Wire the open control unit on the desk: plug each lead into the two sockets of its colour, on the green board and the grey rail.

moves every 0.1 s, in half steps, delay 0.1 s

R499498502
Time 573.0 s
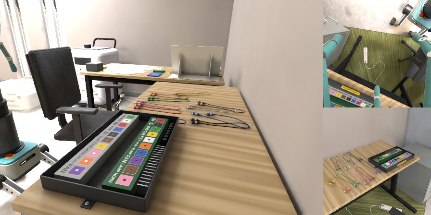C521 R355531403500600500520500598175t500404700i583548700m417548700e284472353

B501496501
B503486504
R498498499 B506473508
B509460511
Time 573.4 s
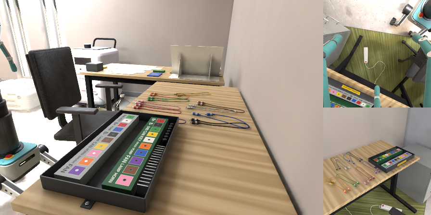C521 R356530401500600500519501598175t500404700i583548700m417548700e285472350

B511450514
B513444516
B513444516
B513447515
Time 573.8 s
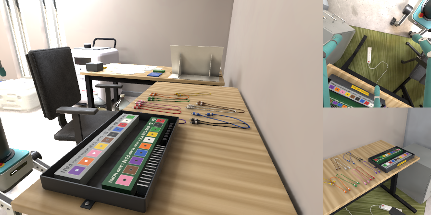C521 R361531381500600500515500599175t500404700i583548700m417548700e290472330

B511454514
B509463511
B506474508
B503486504
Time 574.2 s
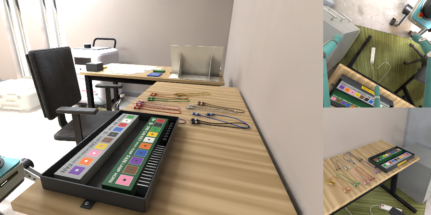C521 R366531364500600501511499599175t500404700i583548700m417548700e299472310

B503495504
B509496509
B518491518
B528485527
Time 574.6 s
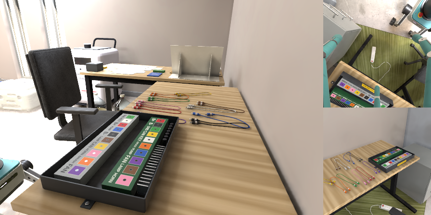C521 R371530366500600500509500600175t500404700i583548700m417548700e305471307

B536480536
B544477543
B550476549
B555475554
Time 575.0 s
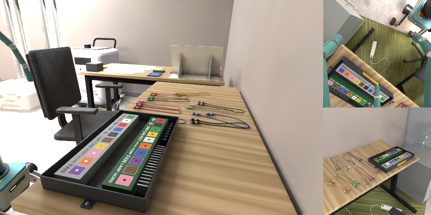C521 R396531366500600500497500600175t500404700i583548700m417548700e332472302

B560474556
B562473559
B564474563
B561473561
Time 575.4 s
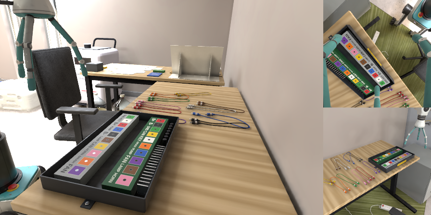C521 R433529377500600500480500598175t500404700i583548700m417548700e383471303

B558473558
B553474554
B548477549
B542480542
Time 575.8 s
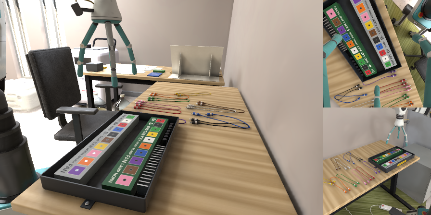C521 R468530393500600500463500593175t500404700i583548700m417548700e433471312

B535484535
B526487527
B517491518
B508496508
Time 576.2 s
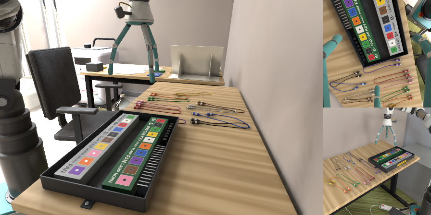C521 R486530405500600500454500589175t500404700i583548700m417548700e462471322

hold
hold
hold
hold
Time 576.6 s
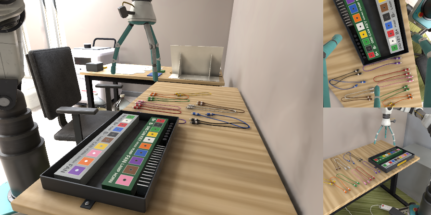C521 R487530406500600500453500589175t500404700i583548700m417548700e466471323

hold
hold
hold
hold
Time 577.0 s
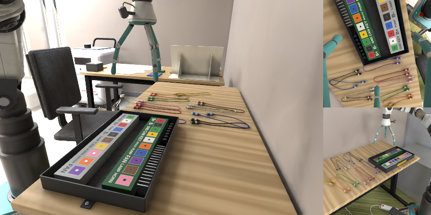C521 R487530406500600500454500589175t500404700i583548700m417548700e466471323

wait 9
R502492507498486499500
R502482511497472497500
R509474512497460497500
R516474510499454497500
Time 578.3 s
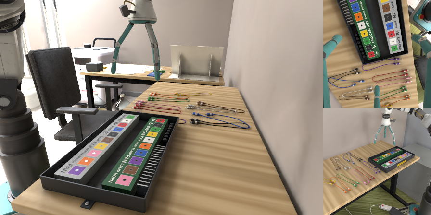C521 R488528406501600500447501585175t500404700i583548700m417548700e466471324

R523476508501450498500
R525476507501446496500
R525474507499442496500
R527474507499438496500
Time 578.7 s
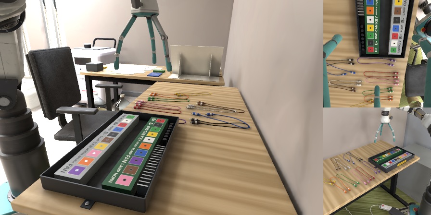C521 R491523407503600500424502565175t500404700i583548700m417548700e467470325

R529476508498436495500e494492494
R530478506497434497500e494492494
R530478506497434497500e495492496
R530482506498432499500e497500497
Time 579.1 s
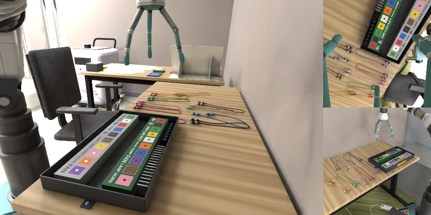C521 R496518408505600501405505530175t500404700i583548700m417548700e468468327

R531486509498432499500e497498497
R529488508496432499500
R528492505496434499500
R528496505496434501500
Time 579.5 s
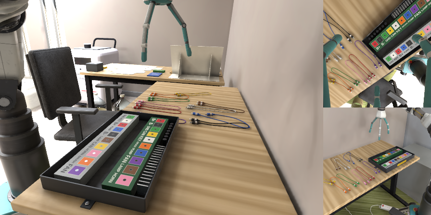C521 R501515409505600502401505488175t500404700i583548700m417548700e470466329

R528500505496436501500
R527502507497438503500
R525504507497440503500
R523506506497444503500
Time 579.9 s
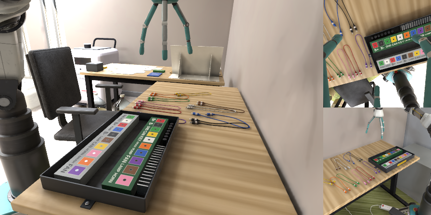C521 R506514409504600501414504449175t500404700i583548700m417548700e471466332

R521508505497446503500
R520508505497452503500
R520508505499456504500e496498494
R518506504499464502500
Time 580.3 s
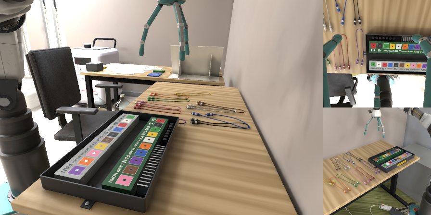C521 R510515410501600500436501423175t500404700i583548700m417548700e473467334

R511504504499476502500
R505504504
hold
hold
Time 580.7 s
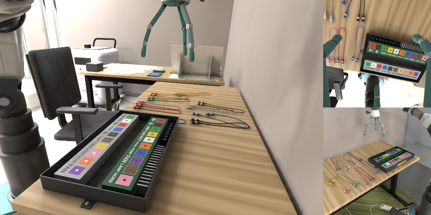C521 R512516410500600500450499413175t500404700i583548700m417548700e474466336

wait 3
R502504505
R502504507
hold
hold
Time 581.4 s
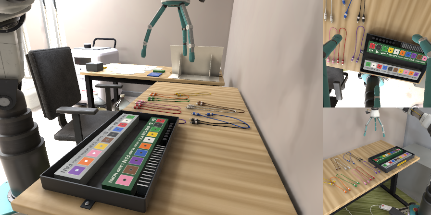C521 R512516410500600500450499413175t500404700i583548700m417548700e474466336

hold
R501504503
R503514503e498528487
R503530503
R505550504e512586491
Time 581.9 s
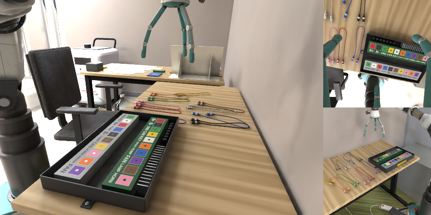C521 R512517410500600500450500413175t500404700i583548700m417548700e474467336

R505560504499500502500e515604493
R501566503e517608493
R504560501e512590491
R501554503e510582491
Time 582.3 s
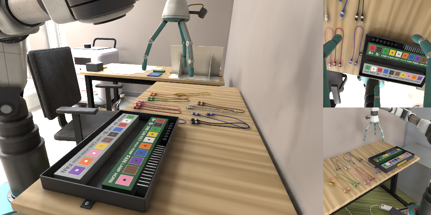C521 R512528411499600500450499413175t500404700i583548700m417548700e478483337

R501550503e510576491
R501550504e511578493
R501548503e509574493
R499542502e506560489
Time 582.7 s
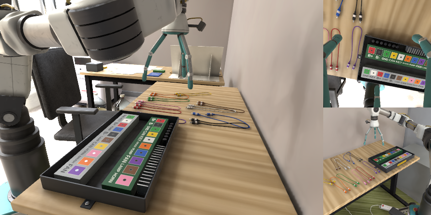C521 R512537411499600500450499413175t500404700i583548700m417548700e481498337

R497532501e503546486
R497520501501500498500e503534486
R499508502
R499502502
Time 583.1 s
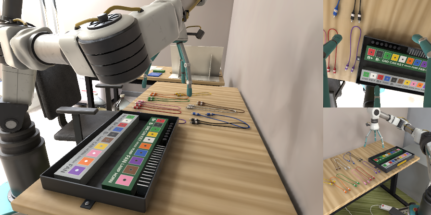C521 R512542410500600500450500413175t500404700i583548700m417548700e484507337

hold
hold
hold
hold
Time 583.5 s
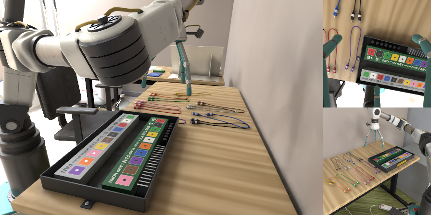C521 R512542410500600500450500413175t500404700i583548700m417548700e484508337

R503504503500498500500t500502501i497498501m503498501
R504506506t500506502i493496503m507496503e491494488
R508510507500496500500t500504500i496498500m504498500e491492488
R511512510500496500500t500505499i496498499m504498499e491490488
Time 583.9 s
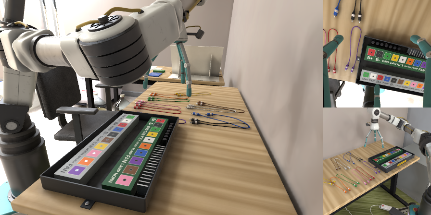C521 R512542411500600500451500413170t500408701i579545701m421545701e484508337

R513516511500494500500t500498499i502501499m498501499e493492491
R514516513500492500500t500504501i495497501m505497501e494490494
R516518514500492500500t500504499i497498499m503498499
R516518514500492500500t500510499i492496499m508496499
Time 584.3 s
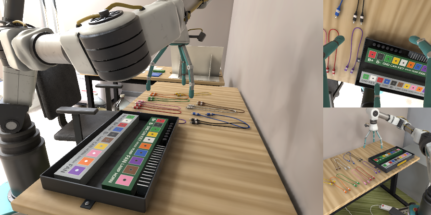C521 R514544412500600500454500411162t500411701i575543701m425543701e484506338

R517520512500492500500t500509499i493496499m507496499
R517518512500492500500t500512500i491495500m509495500
R517518512500490500500t500511500i491494500m509494500
R518518515500490500500t500505501i495497501m505497501
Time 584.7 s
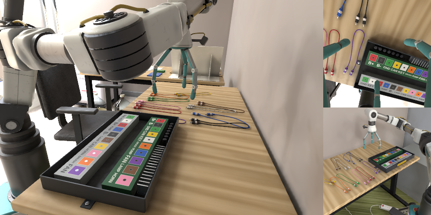C521 R517547414500600500459500409137t500425699i565538700m435538700e485506339

R518518515500492500500t500501500i500500499m500500499
R516518514500492500500t500505500i497498500m503498500
R514518513500492500500t500511499i492495499m508495499
R516518514498492499500t500512500i490494500m510494500
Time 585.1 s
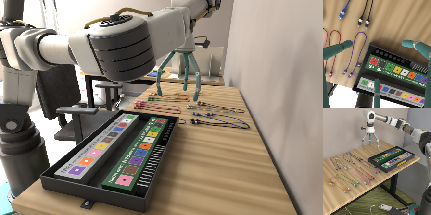C521 R520550416500600500464500407126t500432700i561535700m440535700e486507341

R516518514498492499500t500512500i490494500m510494500
R516516514500492500500t500507500i489494500m511494500
R516516514500492500500t500509500i489494500m511494500
R517516512500492500500t500507500i490495500m510495500
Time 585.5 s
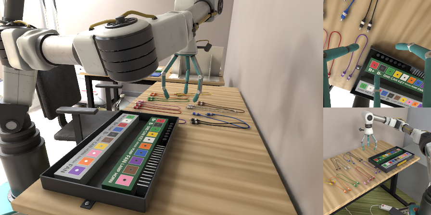C521 R523553418500600500469500405095t500446699i546527699m454527699e488508343

R516518514500492500500t500511500i496498500m504498500
R516518514500492500500t500506500i495497500m505497500
R516518514500492500500t500505500i496497500m504497500
R517518512500492500500t500507500i494496500m506496500
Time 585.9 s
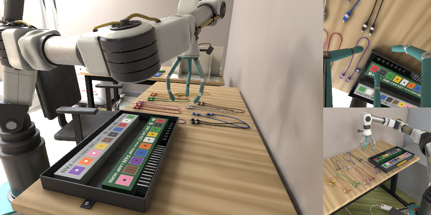C521 R526555420499600500474500403075t500456699i538522699m462522699e489509346

R517518512500490500500t500512500i491495500m509495500
R516518514500490500500t500502500i496498500m504498500
R516518514500492500500t500505499i491495499m509495499
R516518514500492500500t500504500i497498500m503498500
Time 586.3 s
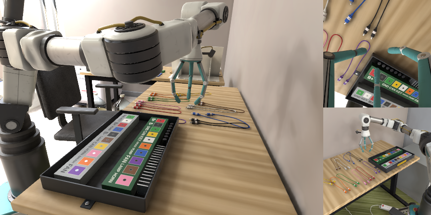C521 R529558422499600500480500402059t500464699i531518699m469518699e490510348

R517518512501492498500t500511500i493496500m507496500
R517518512501492498500t500511501i491495501m509495501
R516518514500492500500t500512500i490494500m510494500
R516518514500492500500t500512500i490494500m510494500
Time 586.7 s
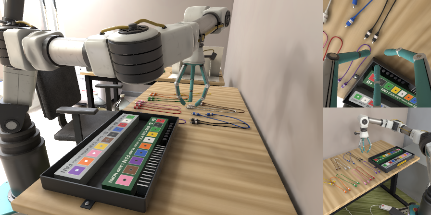C521 R531561424500600500485500401035t500477700i521512700m479512700e491511350

R516516514500492500500t500502499i498499499m502499499
R513514511500494500500t500505499i493496498m507496498
R510510508500496500500t500502500i498499500m502499500
R506508506500496500500i497499501m503499501
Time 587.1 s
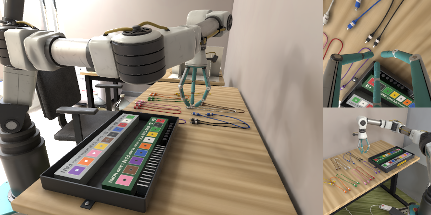C521 R534564426499600500489500401017t500485699i513507698m487507698e492512352

R504506506t500503501i498499501m502499501
Rt500504500i496498500m504498500
Rt500503499i496498499m504498499
R501502503t500505498i493496498m507496498
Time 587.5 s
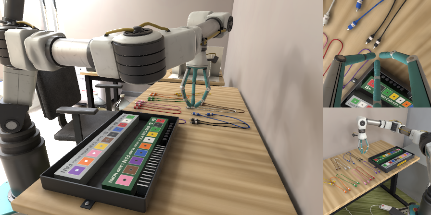C521 R534564427499600500490500400009t500490699i510506699m490506699e492512353

Rt500501500i499499500m501499500
Rt500504499i496497498m504497498
R504508506498504499500t500498501i503501501m497501501
R507516511498508499500
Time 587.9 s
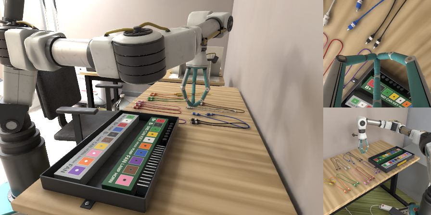C521 R535564427500600500490500400001t500493698i506503698m494503698e492512353

R510532520500514500500
R514544528500518500500i501501501m499501501
R516556533500522500500
R518560534498524499500
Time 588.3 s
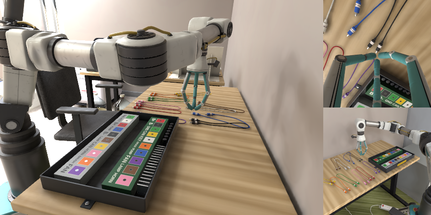C521 R536570430500600500481500402007t500491699i509505699m491505699e493513355

R515558529500520500500
R512552521501514498500
R506542513
R502532507
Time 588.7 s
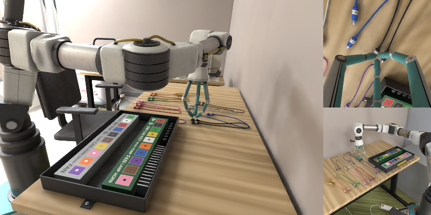C521 R539579434500600500470500404007t500491699i509505700m491505700e495517360

R501524503
R501516503500502500500
R501512503500506500500
R501510504500512500500t500499501
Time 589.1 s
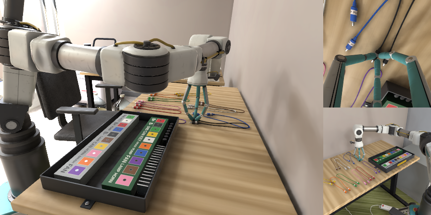C521 R539582435500600500469500405008t500490699i509506700m491506700e495519360

R500510506497522501500e500494494
R499508510497532501500i500499500m500498500
R498508512497538501500t500501500
R497508514500542500500t500502500
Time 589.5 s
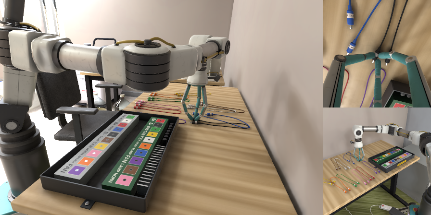C521 R539583436500600500456500410009t500488700i509505700m492508700e495518360

R497506516500544500500m499495499
R497508516500544500500t500503499
R497508516500544500500t500504499m499495499
R497508514500544500500m499495499
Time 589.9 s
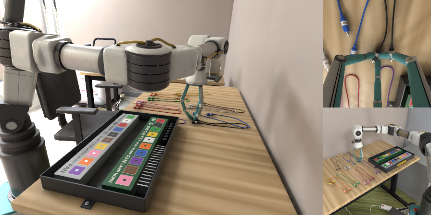C521 R538583438500600500433500425010t500488700i509506700m491507700e496519362

R497506516500544500500t500504499i500498499m500494499
R497506516499544502500t500505499
R497508516499544502500i500497499
R497508514500544500500m501494499
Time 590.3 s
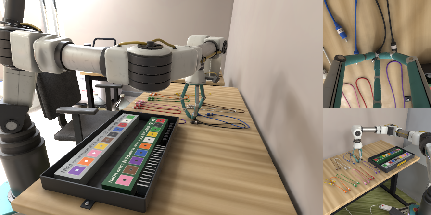C521 R537583441500600500416500446010t500488700i509506699m491506699e496519363

R497508514500542500500t500506498
R497508516500542500500i500496500
R497508516499544502500m501493499
R497506516500544500500t500506498
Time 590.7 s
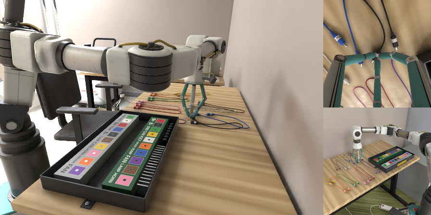C521 R537583443500600500404500470010t500489700i509506700m491506700e497520365

R497506516500544500500t500507498i499496499
R497506516500544500500m501492499
R497506516499544502500i498496499
R499508516499544502500t500508498i498495499
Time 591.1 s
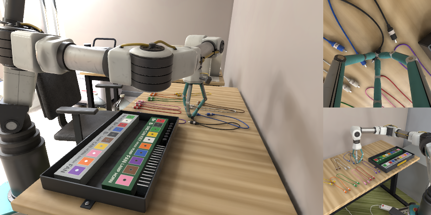C521 R536583445501600500400501498009t500489700i509506700m491506700e497520367

R499508516500542500500m501491499
R497508516500540500500
R497508514500532500500t500509498m500491498
R499506510499522502500
